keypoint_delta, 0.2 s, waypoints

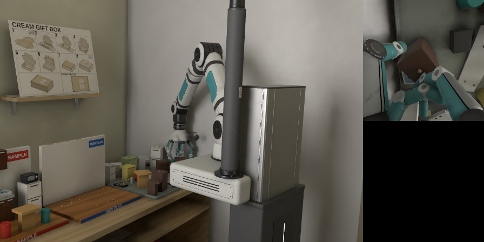R -2 449 1846, 0 100 0, -99 0 -14, 74, tips 0 -57 147, -13 4 121, 23 32 146, -23 32 146, 20 7 93. Base. Camera 534, 0 14 99, 100 -3 0

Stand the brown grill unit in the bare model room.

R500505500495500499504500500i498501497m500500500r500500500l500500501 B500500500
